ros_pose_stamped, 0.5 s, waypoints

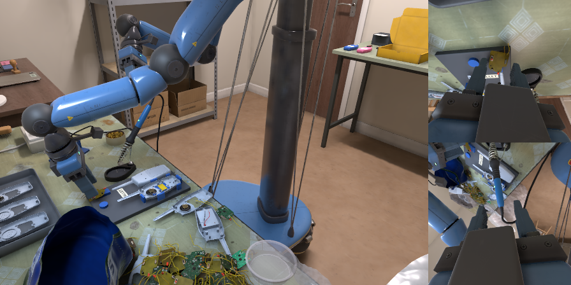R 408 113 231, -12 66 -74, -41 -71 -57, 50. L 538 357 49, -27 -13 -95, 25 -97 6, 44. Base. Camera 301 1057 552, -12 -87 -49, -99 14 0
right_pose: {position: {x: 0.4075, y: 0.1127, z: 0.2307}, orientation: {x: -0.915, y: 0.177, z: 0.132, w: 0.338}}
right_gripper: {position: 0.0504}
left_pose: {position: {x: 0.5377, y: 0.3569, z: 0.0486}, orientation: {x: 0.981, y: 0.119, z: -0.144, w: 0.049}}
left_gripper: {position: 0.0443}
base: {forward: 0.0000, left: 0.0000, turn_left: 0.000}

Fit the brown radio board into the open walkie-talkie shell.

right_pose: {position: {x: 0.4074, y: 0.1127, z: 0.2309}, orientation: {x: -0.915, y: 0.177, z: 0.132, w: 0.338}}
left_pose: {position: {x: 0.5357, y: 0.3584, z: 0.0292}, orientation: {x: 0.981, y: 0.125, z: -0.135, w: 0.057}}
base: {forward: -0.0001, left: -0.0001, turn_left: 0.000}
